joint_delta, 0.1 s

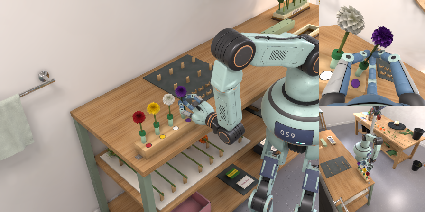R joints 31 54 128 79 -90 98, 165 -414 127, -34 -94 4, -94 34 2, 4, tips 0 -12 147, 7 5 145, -6 5 146. Torso joints 273. Base. Camera 1223 197 1001, -67 -46 -59, -51 86 -10

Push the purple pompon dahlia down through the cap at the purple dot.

R500505497500500502496t500506497i496496497m505495496 B500500500
